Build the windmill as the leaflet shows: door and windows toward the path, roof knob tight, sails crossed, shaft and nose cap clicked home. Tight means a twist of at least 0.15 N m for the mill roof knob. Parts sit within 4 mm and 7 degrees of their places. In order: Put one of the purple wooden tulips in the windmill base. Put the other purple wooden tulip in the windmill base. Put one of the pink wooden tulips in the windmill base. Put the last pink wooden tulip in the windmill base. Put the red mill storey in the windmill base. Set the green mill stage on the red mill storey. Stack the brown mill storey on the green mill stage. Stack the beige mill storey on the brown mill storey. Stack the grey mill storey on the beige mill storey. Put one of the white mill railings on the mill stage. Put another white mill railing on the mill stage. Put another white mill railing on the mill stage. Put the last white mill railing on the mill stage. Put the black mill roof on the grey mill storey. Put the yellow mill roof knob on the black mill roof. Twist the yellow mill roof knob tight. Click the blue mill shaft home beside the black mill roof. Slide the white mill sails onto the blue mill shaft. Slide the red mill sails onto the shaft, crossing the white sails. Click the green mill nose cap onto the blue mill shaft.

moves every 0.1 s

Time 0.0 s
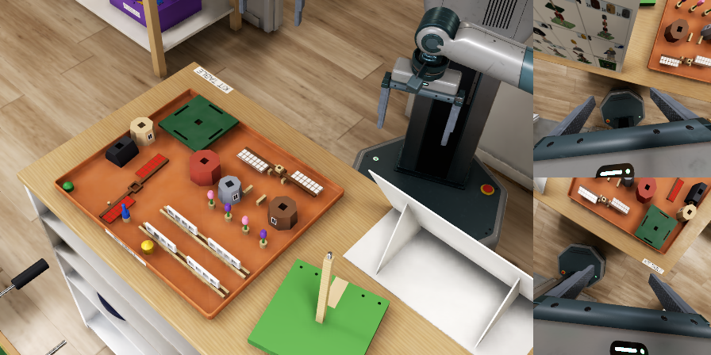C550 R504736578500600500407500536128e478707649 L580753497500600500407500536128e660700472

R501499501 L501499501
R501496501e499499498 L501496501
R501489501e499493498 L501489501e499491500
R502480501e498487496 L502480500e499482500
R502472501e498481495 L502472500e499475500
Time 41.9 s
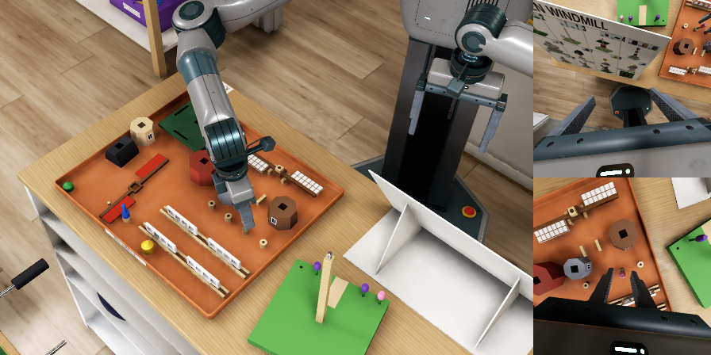C550 R490795472513599505531500405040e465723552 L591737477500600500407500537128e668681443

R502513500
R502509501
R501504501
hold
hold
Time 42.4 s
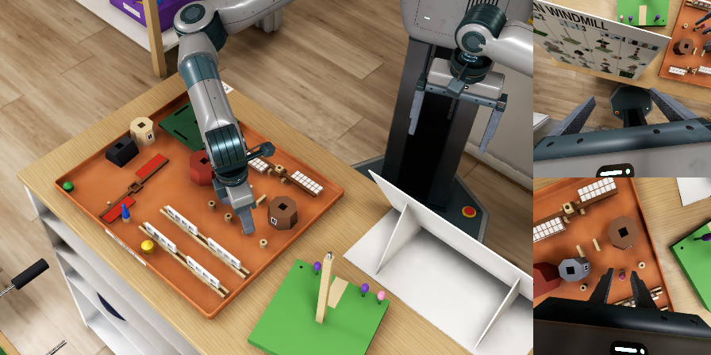C550 R490799471513599504531500405040e465725552 L591737477500600500407500537128e668681443

R501499501500501500460
hold
hold
hold
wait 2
R502493500
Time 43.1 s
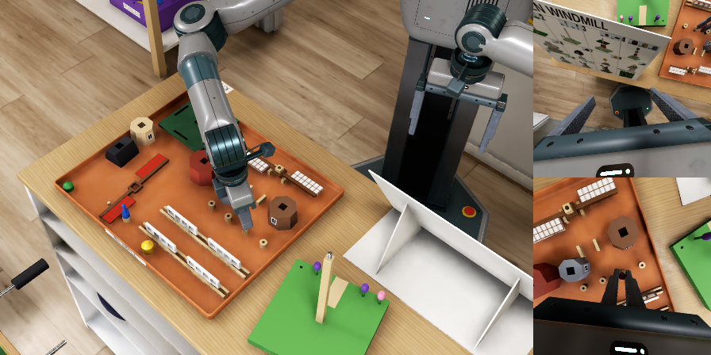C550 R490799472514599504530500405014e465725552 L591737477500600500407500537128e668681443

R502486500
R504478498
R509475494500502500500
R521475484500506500500
R532476474501509500500
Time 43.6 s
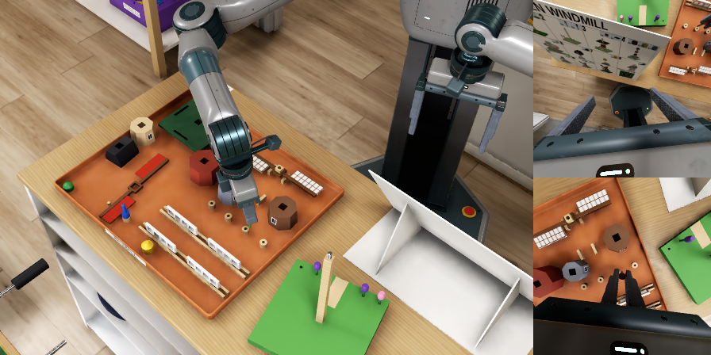C550 R494790468514599504526500403014e465722550 L591737477500600500407500537128e668681443

R543480465501512500500
R549485460501513500500
R549491461501513501500
R545496464501512501500
R538501470500511500500
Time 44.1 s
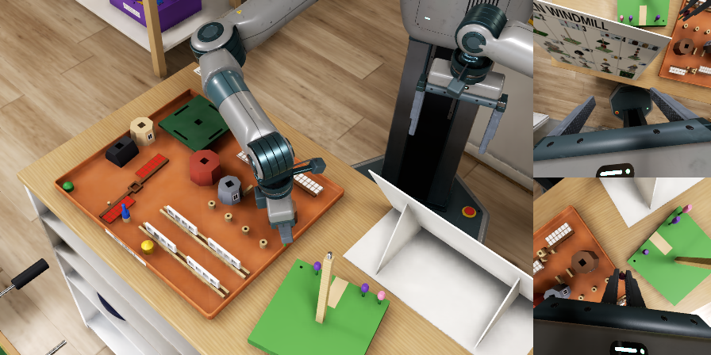C550 R514785451514599504508503400014e476722531 L591737477500600500407500537128e668681443

R530506476500509500500
R520511484
R513513491
R506512496499501500500
R503509499
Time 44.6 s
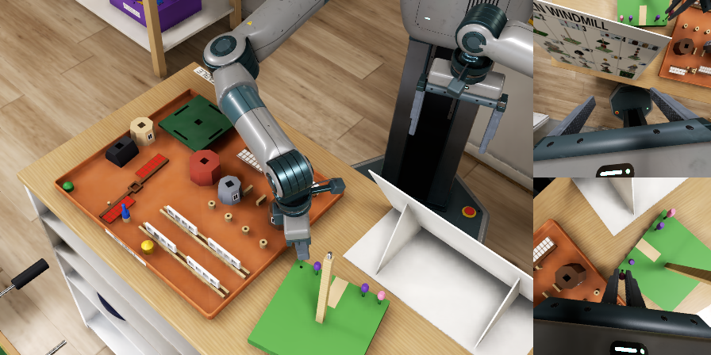C550 R521790445514599503501502400014e483725524 L591737477500600500407500537128e668680443

R501507501
R501506501
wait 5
R500499501
hold
hold
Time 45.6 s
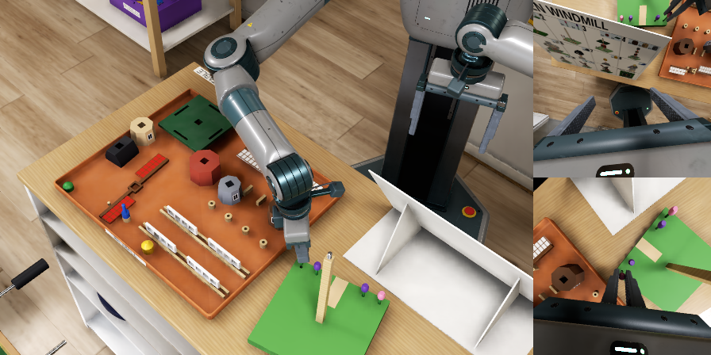C550 R521793445514599502501502400014e484726524 L591737477500600500407500537128e668681443

hold
R501501501
R500503501499500500500
R500505500
R500504500
R501504500
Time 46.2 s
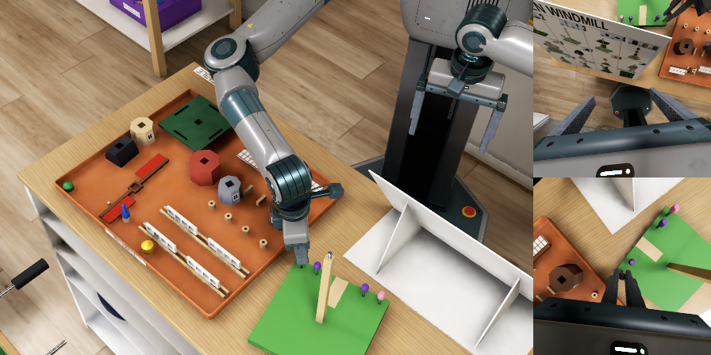C550 R521794445514599502501501400014e484727525 L591737477500600500407500537128e668681443

R501504501
R501505501
R501506501
R501507501
R501506501
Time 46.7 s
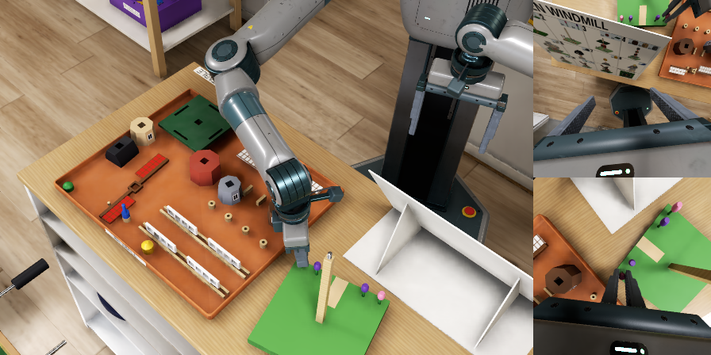C550 R521797445514599501501501400014e484728525 L591737477500600500407500537128e668681443

R501504501
hold
hold
R500500501500500500516
hold
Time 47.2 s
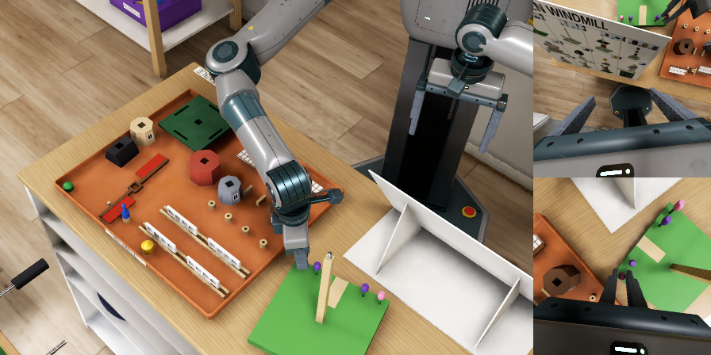C550 R521798445514599501501501400030e484729525 L591737477500600500407500537128e668681443

hold
hold
R501496501500500500540
R501485501500500500540
R501473501500500500532
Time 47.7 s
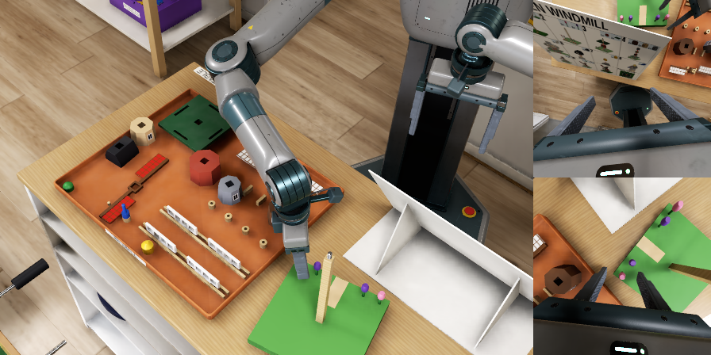C550 R521796445514599502501501400071e484728525 L591737477500600500407500537128e668681443

R499463502
R497462506500499500500
R488467516501496499500
R479475529503491498500
R467483544505485495500
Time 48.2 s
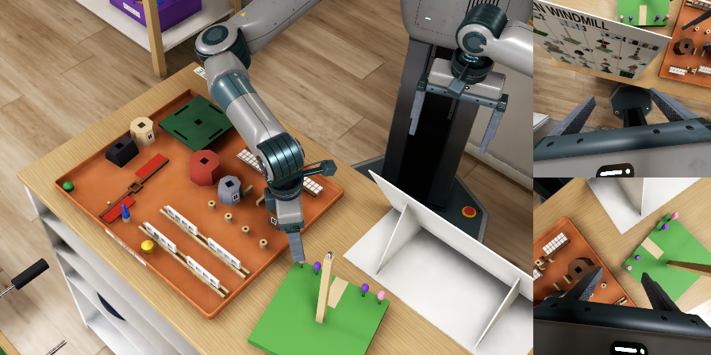C550 R517783449515599503505502400092e479721528 L592737477500600500407500537128e668681443

R459489556506480493500
R453493562507477492500
R452496565507476491500
R452498565507476490500
R452500566506477489500
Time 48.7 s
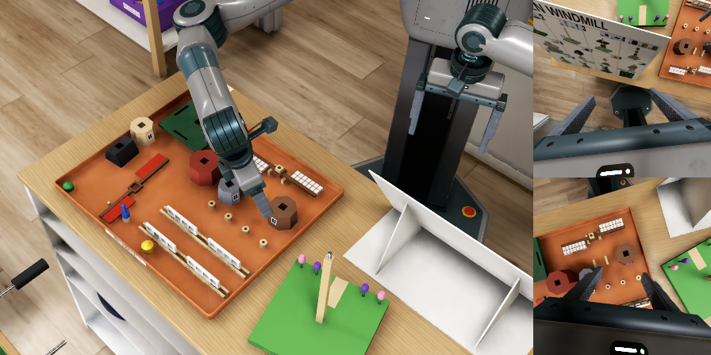C550 R495780478524595520542508410092e466719547 L591737477500600500407500537128e668681443

R452502565506477489500
R452503565506477488500e483488538
R454505562505478488500e486488532
R457506557504481488500e489491529
R463509550504484490500e493497523
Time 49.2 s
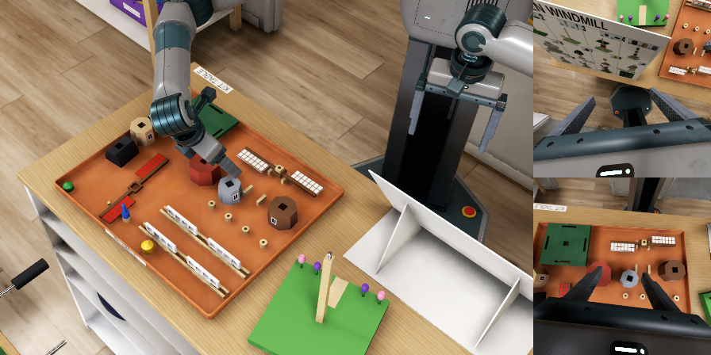C550 R475783506532588535570503429092e458715565 L591737477500600500407500537128e668680443

R469511542503486491500e495495517
R477513531e496495509
R485515521
R492515512500499500500
R497512506500499500500
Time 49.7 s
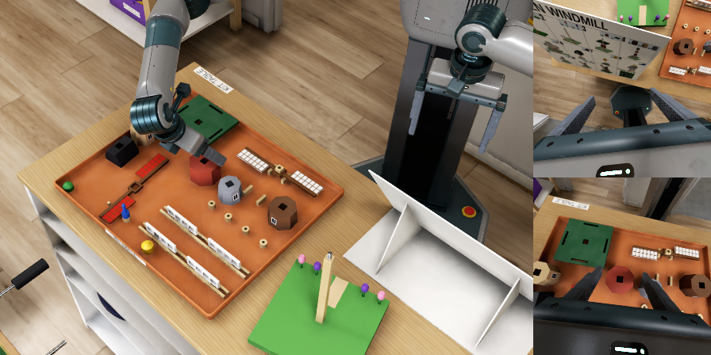C550 R466789517534585540577500436092e456714572 L591737477500600500407500537128e668681443

R500507502
R501503501
hold
hold
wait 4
R501506500
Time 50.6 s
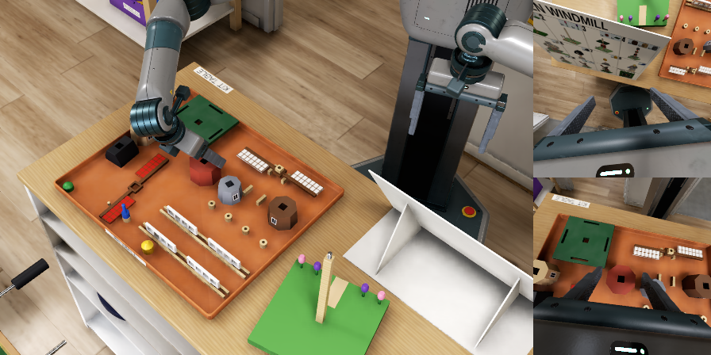C550 R466791517534585541577500437092e456715572 L591737477500600500407500537128e668681443

R501514500
R501519501
R501517501
R501513501
R501508501
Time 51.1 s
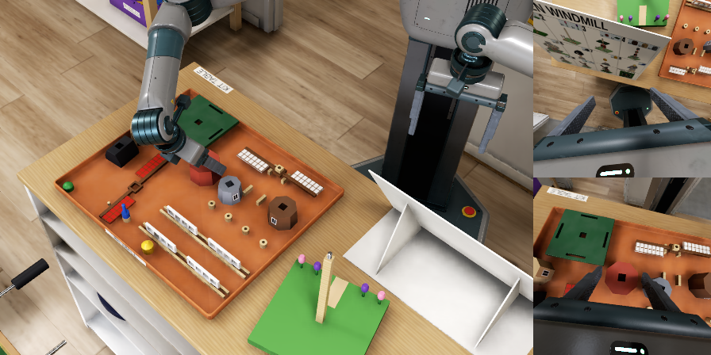C550 R466798517534585541577500437092e457718571 L591737477500600500407500537128e668681443

R501504501
hold
hold
R501499500500500501460
R501499500500500501460
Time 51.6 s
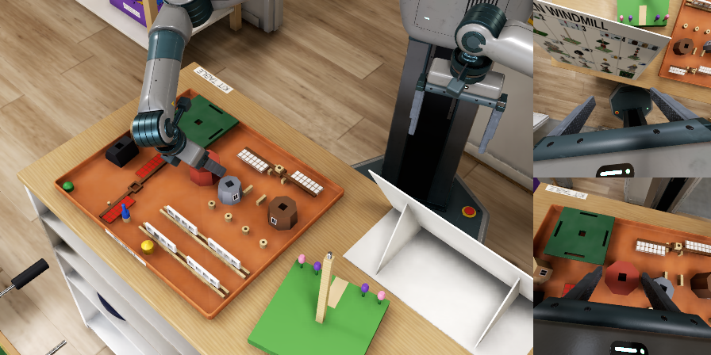C550 R465799517534585541577500437078e457719571 L591737477500600500407500537128e668681443

R501499500500500500460
R501499500500500500490
R501499500500500500490
R502499501500500500490
hold
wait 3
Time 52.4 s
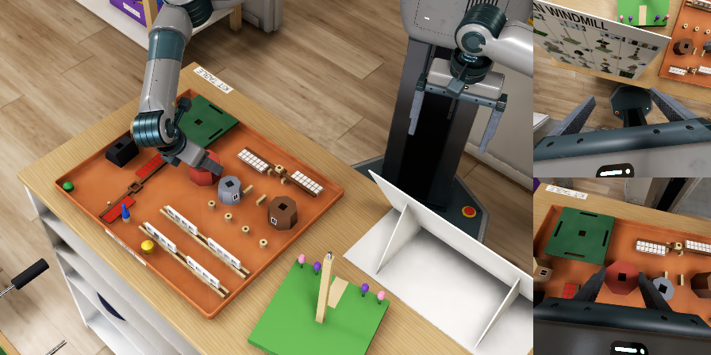C550 R466799517533585541577500437072e457719571 L591737477500600500407500537128e668681443

R502489499
R504477497500501500500
R508463489499505502500
R514454481499510503500
R521448469498515504500
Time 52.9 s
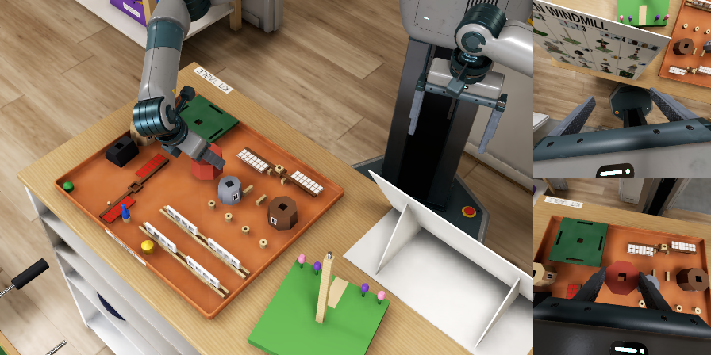C550 R468787512534586537572501431072e457715571 L591737477500600500407500537128e668681443

R527446460498519504500
R532446452497522504500
R534449449498523503500
R536450446497523503500
R536453446498523502500
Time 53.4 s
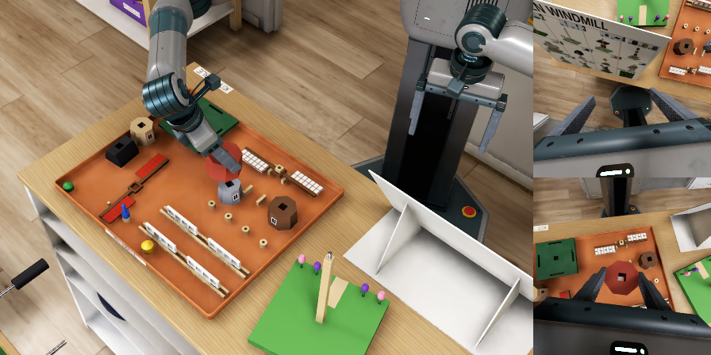C550 R482765490539589522545502411072e458708562 L591737477500600500407500537128e668681443

R537453444498524502500
R538455444498524501500
R539456443498524500500e514481464
R538457443498524500500
R538458442498524499500
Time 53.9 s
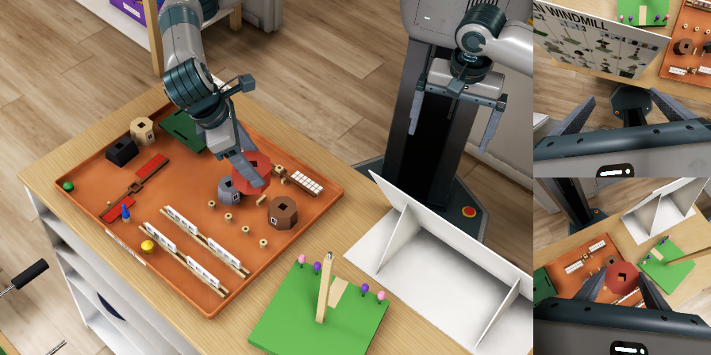C550 R498746465543590505510500401072e463700548 L591737477500600500407500537128e668680443

R539458442498523498500
R539459441498523497500
R539460441498523497500
R539461441498524497500
R539463441498523496500
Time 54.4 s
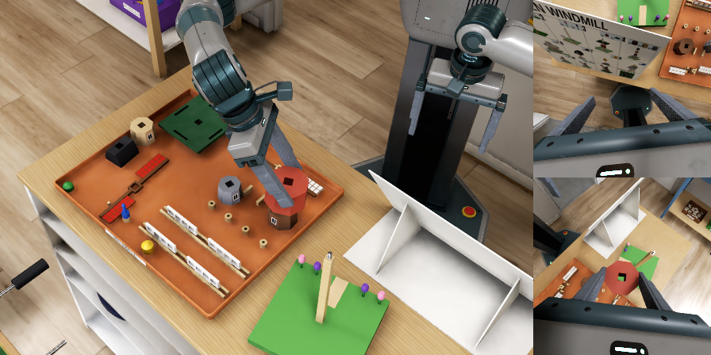C550 R514728438545588487475499403072e473692531 L591737477501600500407500537128e668680443

R537466444499522495500
R534470448499519495500
R530476456499515496500
R526482462499510498500
R520492471499506499500
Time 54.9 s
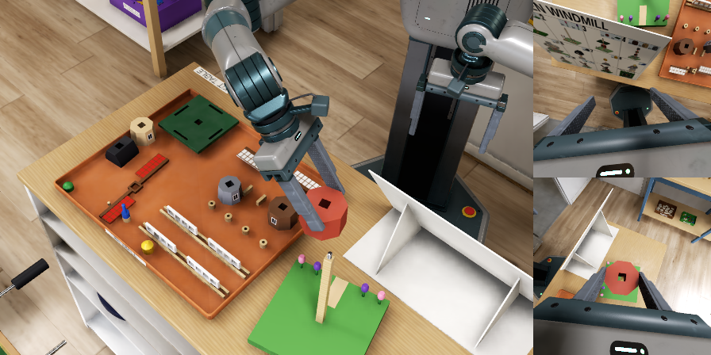C550 R528717417546585476452501412072e486685516 L591737477500600500407500537128e668680443

R515499478
R509504488
R505505494
R502506499
R501506501
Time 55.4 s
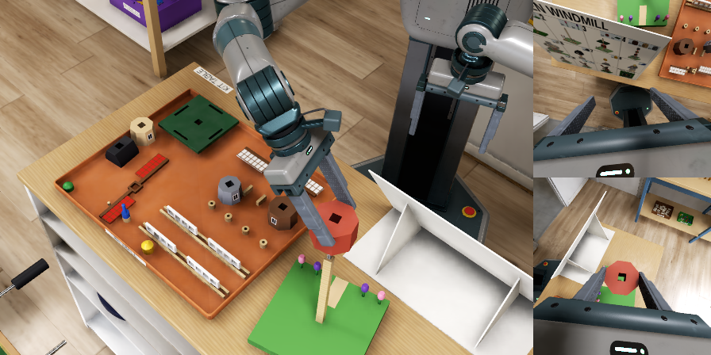C550 R531720412546585475451500413072e491684511 L591737477500600500407500537128e668680443

hold
hold
hold
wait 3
R500499503
hold
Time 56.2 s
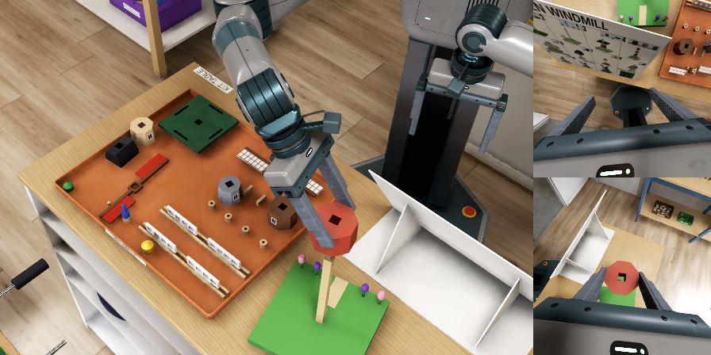C550 R531721412546585475451500413072e491685511 L591737477500600500407500537128e668680443

hold
hold
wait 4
R501507501
R502516501
R502523501
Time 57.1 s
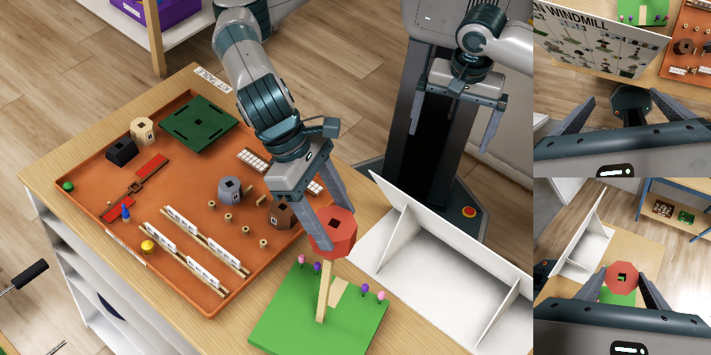C550 R531724412546585475451500413072e490687512 L591737477500600500407500537128e668680443

R502524501
R502522502
R502521502
R502517502
R501514502
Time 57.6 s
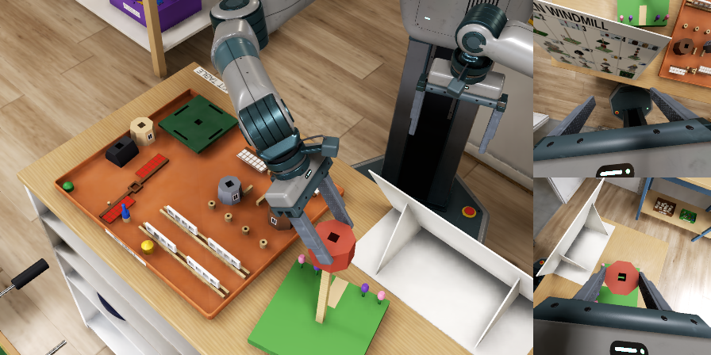C550 R532734412546585475451500413072e489693513 L591737477500600500407500537128e668680443

R500510501
R500506501
R500504501
R501504501
R501505502
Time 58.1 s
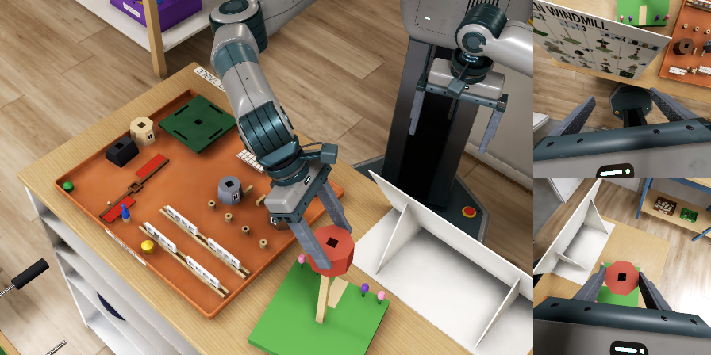C550 R531737412546585474451500413072e489695513 L591737477500600500407500537128e668680443

R501505502
R501505502
hold
hold
hold
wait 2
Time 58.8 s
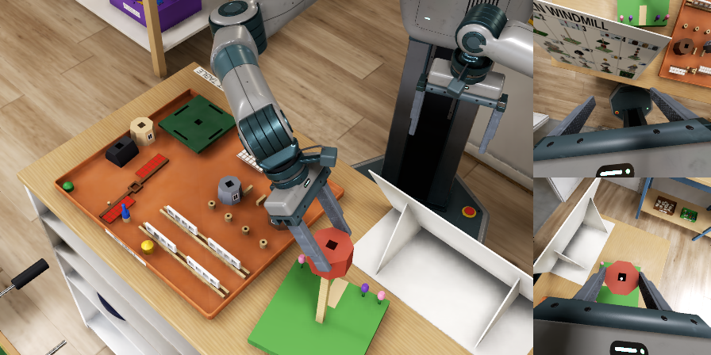C550 R531739412546585474451500413072e488696513 L591737477500600500407500537128e668680443

R502512501
R502526501
R501541502
R501546502
R501551502
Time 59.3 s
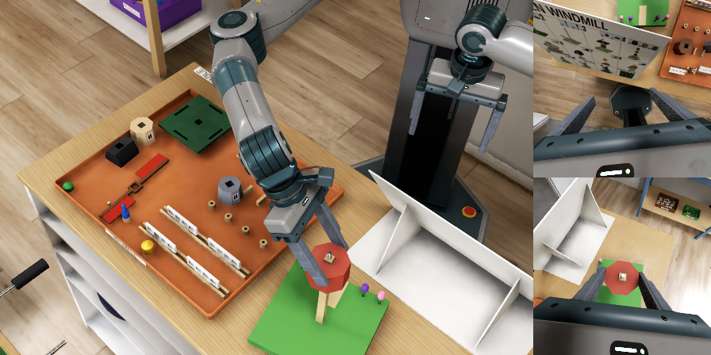C550 R531754412546585474451500413072e488702514 L591737477500600500407500537128e668680443

R501551502
R501551502
R502551502
R501551502
R501551502
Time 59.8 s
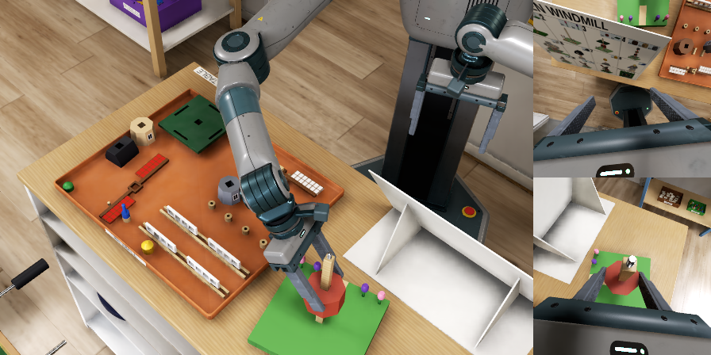C550 R531777412546585474451500413072e489715515 L591737477500600500407500537128e668680443

R501547502
R502541502
R502532502
R501523502
R501516502
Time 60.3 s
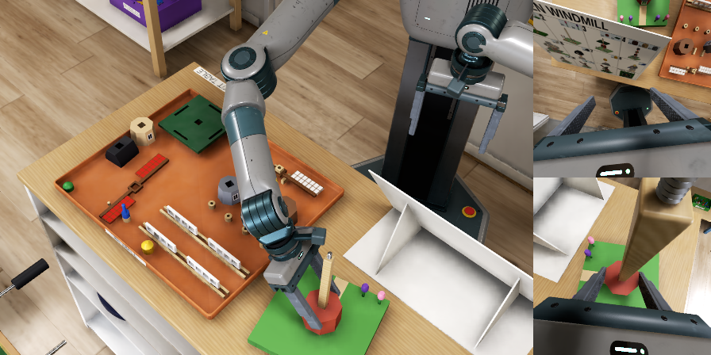C550 R531792412546585474451500413072e493724514 L591737477500600500407500537128e668680443

R501510502
R502505502
hold
hold
R502501502500500500516
hold
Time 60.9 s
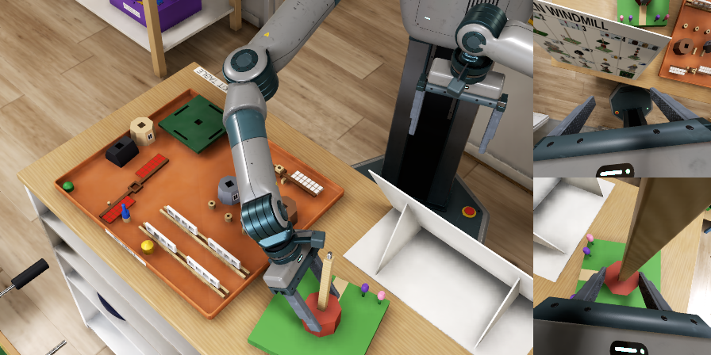C550 R531795412546585474451500413072e494725514 L591737477500600500407500537128e668680443

hold
hold
R498493502
R495485504
R491477506
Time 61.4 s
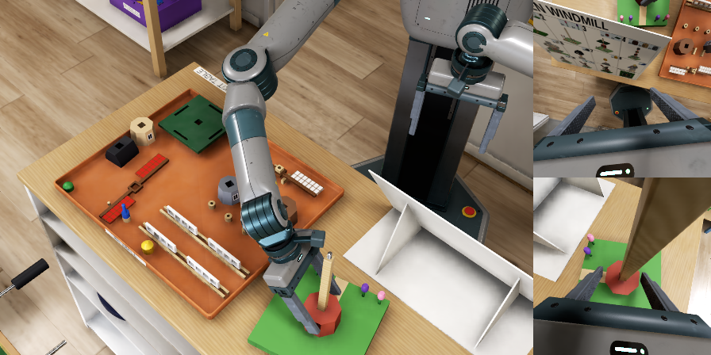C550 R531794413546585474451500413088e493725515 L591737477500600500407500537128e668680443

R488471508
R487470508
R488472508
R491477507
R494483505
